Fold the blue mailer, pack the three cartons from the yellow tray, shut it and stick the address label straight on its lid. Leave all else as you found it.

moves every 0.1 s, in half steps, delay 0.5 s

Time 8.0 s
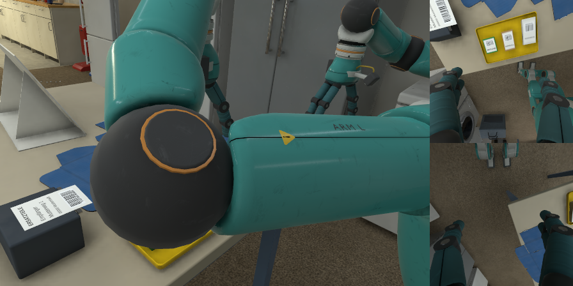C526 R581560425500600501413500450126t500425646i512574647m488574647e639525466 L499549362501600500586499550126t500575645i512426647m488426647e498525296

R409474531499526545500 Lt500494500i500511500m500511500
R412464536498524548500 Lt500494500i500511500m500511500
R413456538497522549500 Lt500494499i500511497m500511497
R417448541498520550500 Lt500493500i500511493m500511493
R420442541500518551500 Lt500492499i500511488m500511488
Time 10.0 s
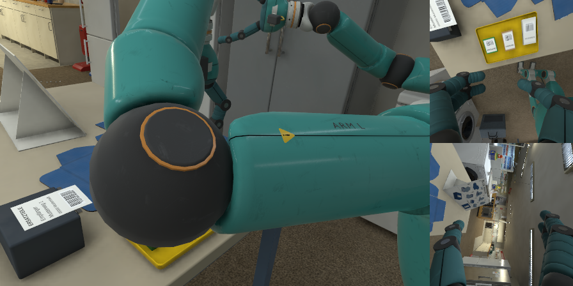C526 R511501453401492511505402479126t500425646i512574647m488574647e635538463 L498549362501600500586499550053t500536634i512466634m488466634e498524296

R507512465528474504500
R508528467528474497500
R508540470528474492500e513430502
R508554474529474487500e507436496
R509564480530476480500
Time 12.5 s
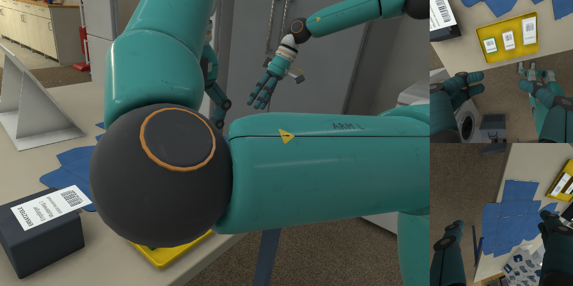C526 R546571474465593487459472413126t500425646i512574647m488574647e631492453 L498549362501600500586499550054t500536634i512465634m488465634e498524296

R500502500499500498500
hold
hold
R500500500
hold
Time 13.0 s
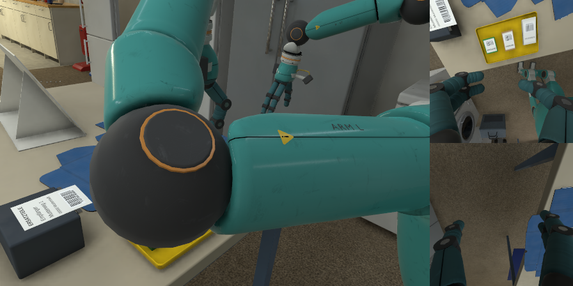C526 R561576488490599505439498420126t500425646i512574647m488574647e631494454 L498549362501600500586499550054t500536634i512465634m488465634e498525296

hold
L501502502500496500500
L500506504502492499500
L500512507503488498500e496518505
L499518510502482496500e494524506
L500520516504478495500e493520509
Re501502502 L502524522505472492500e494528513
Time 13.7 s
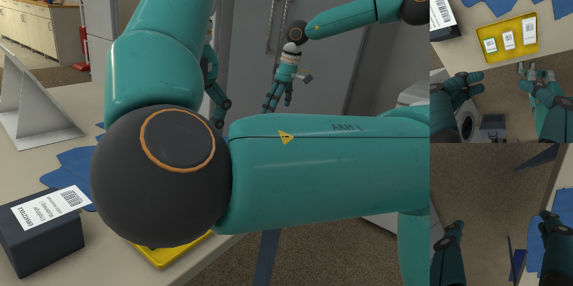C526 R561576488491599505440498420126t500425646i512574647m488574647e630495454 L498549362501600500586499551054t500536634i512465634m488465634e498525296

L505526527505468492500e492534521
L508530533505466492500e492534526
L512536539503464489500e491538531
L517536548503464489500e489542539
L522534557503462489500e489542544
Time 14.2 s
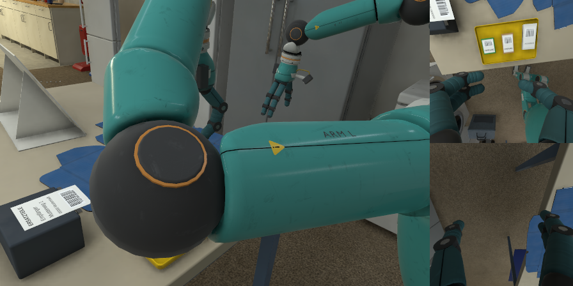C526 R561576488491599505440498420126t500425646i512574647m488574647e631495454 L499554366504600503577495564054t500536634i512465634m488465634e497530298

L531532563502460487500e490540553
L537530569500462488500e491536563
L544530574498462489500e493536570
L552524578497462490500e494528576
L560520581495464491500
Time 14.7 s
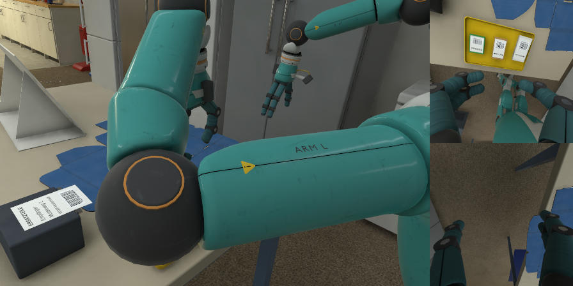C526 R561576488491599505440498420126t500425646i512574647m488574647e631495454 L502562377511599509550487586054t500536634i512465634m488465634e494541307

L566514579496466493500
L572510578496468498500e503506590
L577506573496468500500e505494590
L578502567497470502500e510486587
L577500561498472504500e514480585
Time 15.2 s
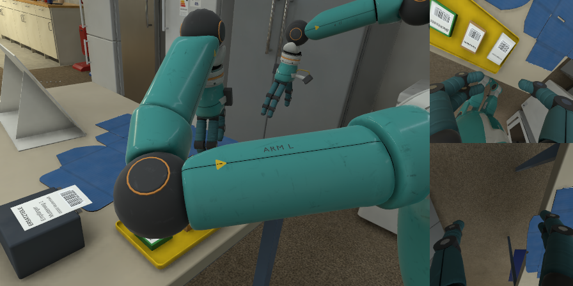C526 R561576488491599505440498420126t500425646i512574647m488574647e630495454 L515570397518598512515486598054t500536634i512465634m488465634e493549328

L574498553499472505500e517474583
L572498546498474508500e520470579
L567496541501476509500e523464573
L560496534502478511500e525462564
L553496526502480511500e525462557
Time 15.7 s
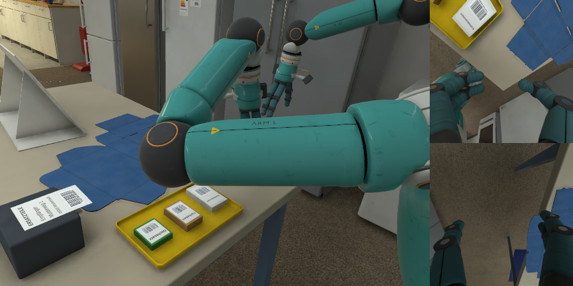C526 R561576488491599505440498420126t500425646i512574647m488574647e630495454 L535572417515598512485490598054t500536634i512465634m488465634e495547353

L547498523504482511500e523464549
L539500518506484510500e523468542
L533498515505486509500e521470534
L525496511504488507500e518472526
L519498508503490505500e515478521
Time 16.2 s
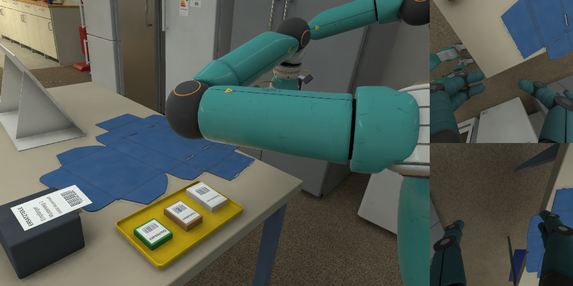C526 R561576488491599505440498420126t500425646i512574647m488574647e630495454 L554571428503599513464488593054t500536634i512465634m488465634e502537373

L513500506503494505500e509484515
L507502503502496503500
L503498501
L500498500
hold
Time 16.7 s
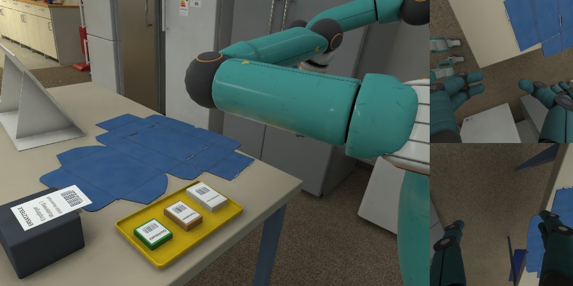C526 R561576488491599505440498420126t500425646i512574647m488574647e630495454 L563571433491598517452481586054t500536634i512465634m488465634e507529382

hold
hold
Re510512513
Re521522523
Re519528524 Le499502498
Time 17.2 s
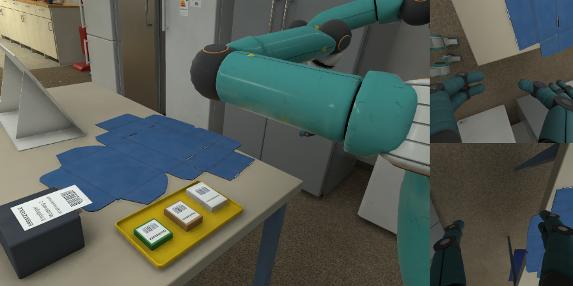C526 R561576488491599505440498420126t500425646i512574647m488574647e631495454 L564571433489598518451479584054t500536634i512465634m488465634e508528384

R500500500e518530522
Re518534522
Re515538521
R498500501e512534516
Re511536514
Re513538513
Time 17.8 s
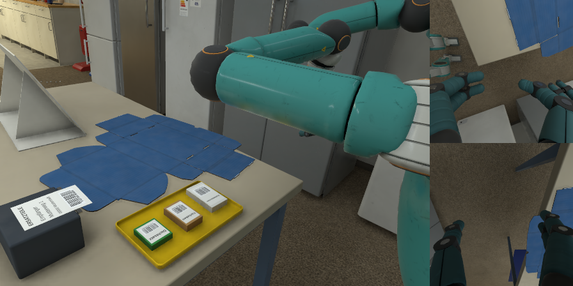C526 R561575488491599505440498420126t500425646i512574647m488574647e635501459 L564570433489598518451479584054t500536634i512465634m488465634e508528384

R499500498502498499500e509540511
Re505540509
R497500499500500500500e504544507
Re503544505
R500500500e502538503
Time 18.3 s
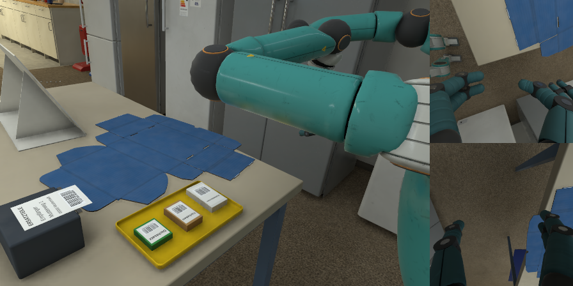C526 R561576488491599504439498421126t500425646i512574647m488574647e638511464 L564571433489598518451479585054t500536634i512465634m488465634e508528384

Re501520502
R500500500
hold
hold
hold
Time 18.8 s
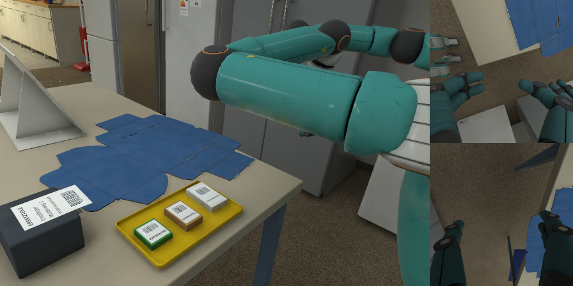C526 R561576488491599505440498420126t500425646i512574647m488574647e639522466 L564571433489598518451479585054t500536634i512465634m488465634e508528384

hold
B501498503
B503495506
B506492510
B508489513
B509486517
B510484520
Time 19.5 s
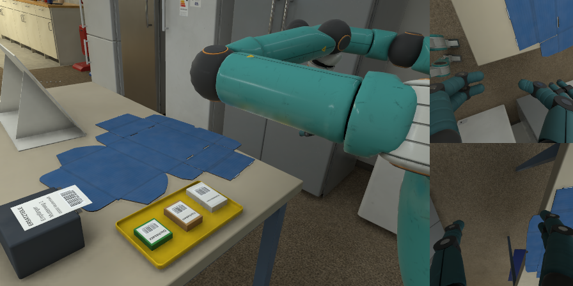C526 R561576488491599505440498420126t500425646i512574647m488574647e638523466 L564571433489598518451479584054t500536634i512465634m488465634e508528384

B512481523
B514479525
B515477528
B517475531
B519473534
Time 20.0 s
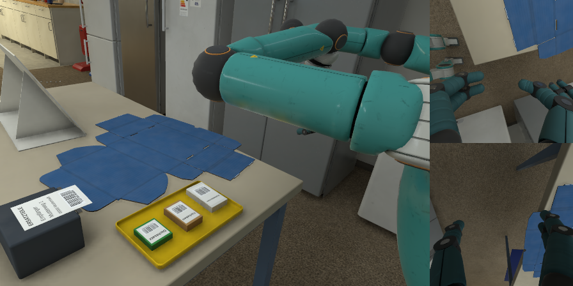C526 R556576491491599504444498417126t500425646i512574647m488574647e635523473 L562571436488598517446479581054t500536634i512465634m488465634e509528384

B520471536
B521469538
B522467541
B523466542
B524466543
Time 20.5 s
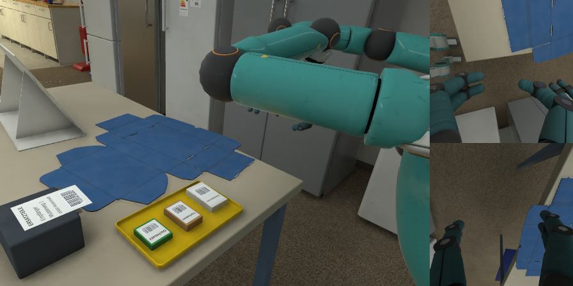C526 R547576496490599503454498411126t500425646i512574647m488574647e627523487 L559571442486598516437479575054t500536634i512465634m488465634e513528384

B525465545
B525463546
B526462547
L501500502 B526463547
B526463547
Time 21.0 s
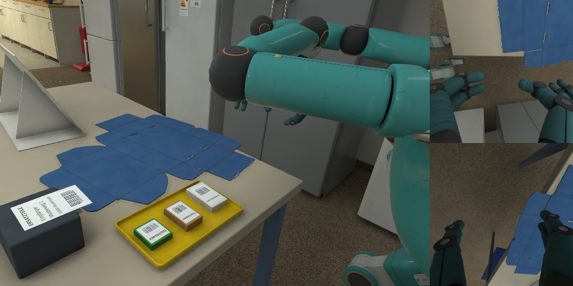C526 R533576501490599502469498405126t500425646i512574647m488574647e614523505 L554571450484598514426479564054t500536634i512465634m488465634e517528385

B526462547
B526462547
B526463547
B525463546
B525464544
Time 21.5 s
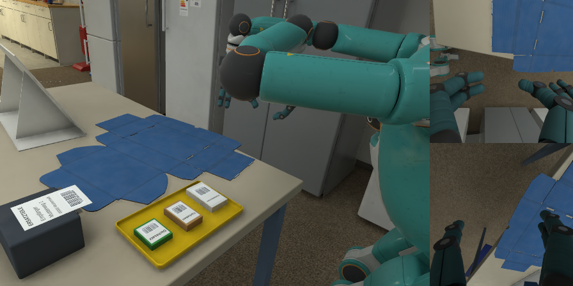C526 R516576504490599500486498401126t500425646i512574647m488574647e595523523 L546571458482598511416479550054t500536634i512465634m488465634e521528387

B524465543
B523466543
B522467541
B522469539
B521471537
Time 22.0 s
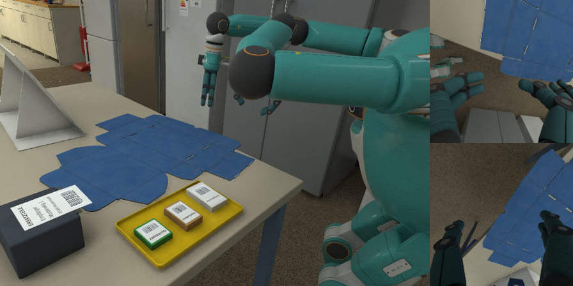C526 R500576504490600498504498400126t500425646i512574647m488574647e574523537 L537571464480598507408479534054t500536634i512465634m488465634e525528390

B519473534
B517474531
B515476529
B514479527
B513481524
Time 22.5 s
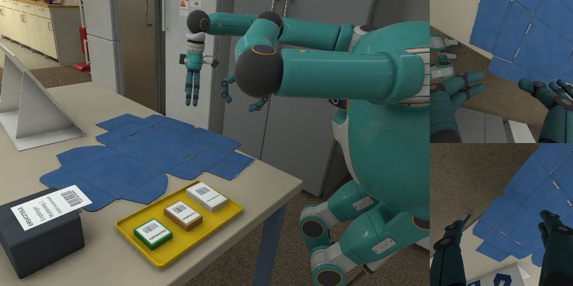C526 R485576502491599496520498402126t500425646i512574647m488574647e553523545 L528571468479598504404479519054t500536634i512465634m488465634e528528393

B511483520
B509486517
B507489514
B505491511
B504494507
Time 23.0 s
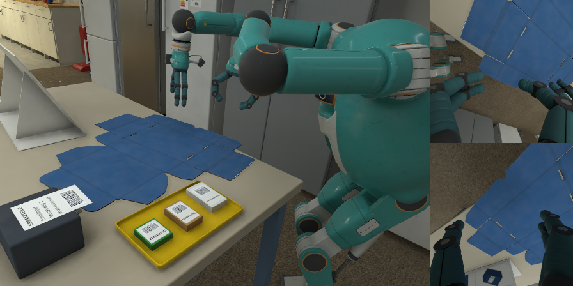C526 R475576499491599495530498405126t500425646i512574647m488574647e538523549 L522571470479598502403479509054t500536634i512465634m488465634e530528395

B502497503
B501499501
B500498502
B500495505
B500492508
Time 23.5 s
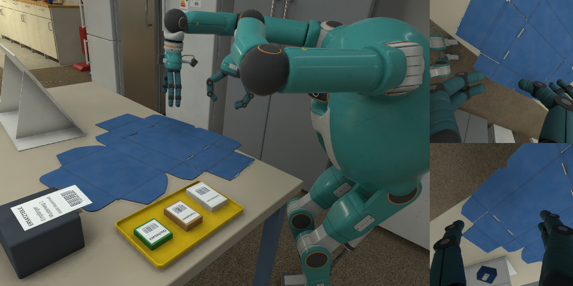C526 R471576497491599495535498406126t500425646i512574647m488574647e531523551 L519571470479598501402479504054t500536634i512465634m488465634e531528397

B501490510
B501488512
B501486515
B502483517
B502481519
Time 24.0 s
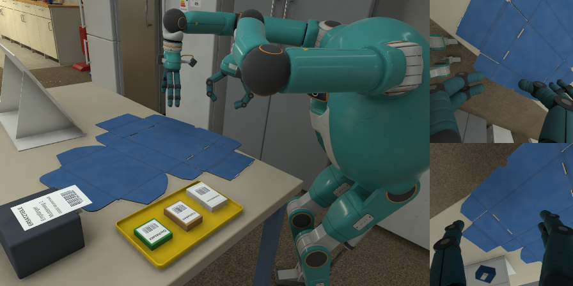C526 R471576497491599495536498407126t500425646i512574647m488574647e530523552 L519571471479598500402479502054t500536634i512465634m488465634e532528397

B502478521
B502476524
B502475526
B502473527
B503471529
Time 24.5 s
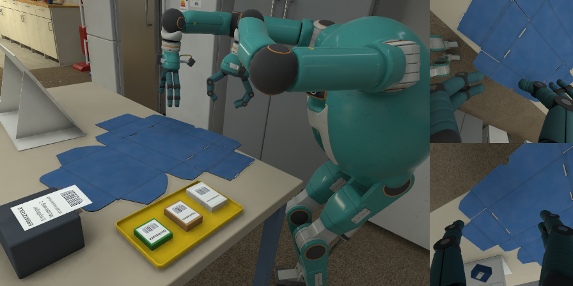C526 R469576496492599494542498409126t500425646i512574647m488574647e526523554 L519571473479598499402479496054t500536634i512465634m488465634e536528400

B503470531
B503468533
B503466534
B504465535
B504465536
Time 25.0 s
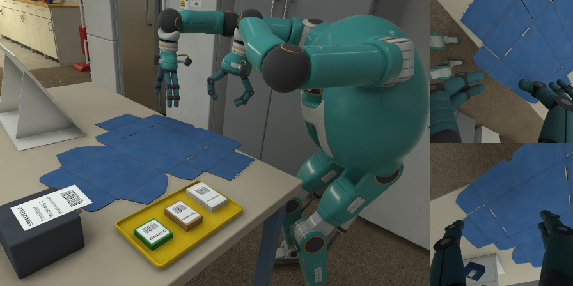C526 R468576494492599494551498414126t500425646i512574647m488574647e518523558 L519571476479598497403479487054t500536634i512465634m488465634e544528406

B504464537
B503463538
B503461539
R499500503498500501500 B504461539
B504461539
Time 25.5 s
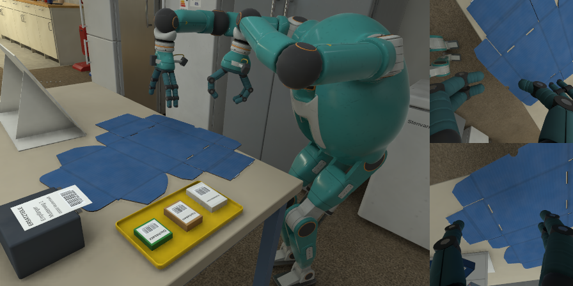C526 R465576492493599493562498421126t500425646i512574647m488574647e506523561 L519571481480598494406479474054t500536634i512465634m488465634e553528414

B504461539
R501500497 B504460540
B504461540
B504461540
B504461539
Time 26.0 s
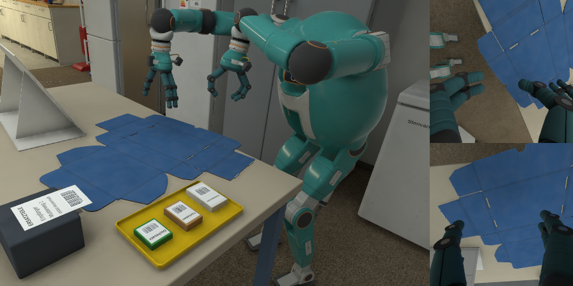C526 R463576489494599491573498432126t500425646i512574647m488574647e494523564 L518571486481598491411479460054t500536634i512465634m488465634e562528425

B504462538
B504463537
B504464536
B504465535
B503467535
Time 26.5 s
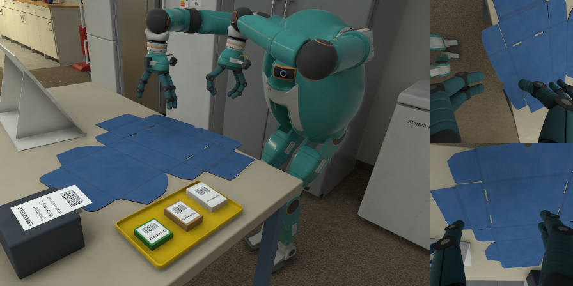C526 R462576485496599490583498444126t500425646i512574647m488574647e480523564 L516571490482598489418479447054t500536634i512465634m488465634e569528437

B503468533
B503469531
B503470530
B502472528
B502474526
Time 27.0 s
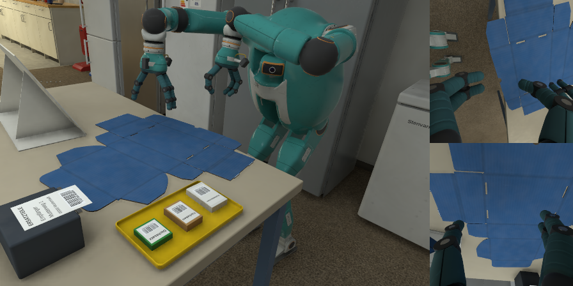C526 R461576481497599490590498457126t500425646i512574647m488574647e468523562 L514571495484598486427479435054t500536634i512465634m488465634e573528449

B502476524
B502479522
B502481520
B502482518
B501484516
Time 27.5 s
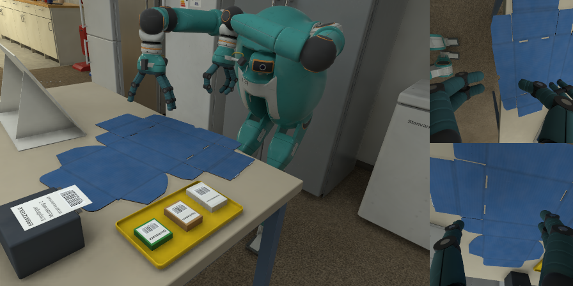C526 R460576479498599489594498466126t500425646i512574647m488574647e458523560 L512571498486598485434479428054t500536634i512465634m488465634e576528459

B501487513
B501490510
B501492508
B500494506
B500497503
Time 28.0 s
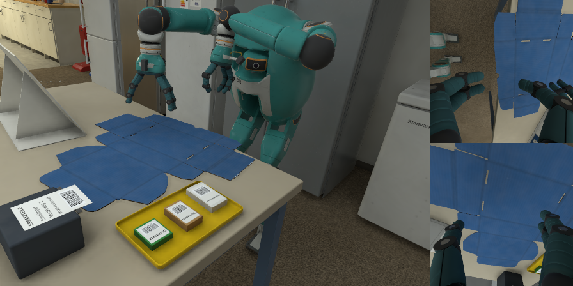C526 R460576477499599489596498473126t500425646i512574647m488574647e452523557 L510571499487598484439479423054t500536634i512465634m488465634e577528466

hold
hold
hold
hold
R496534493
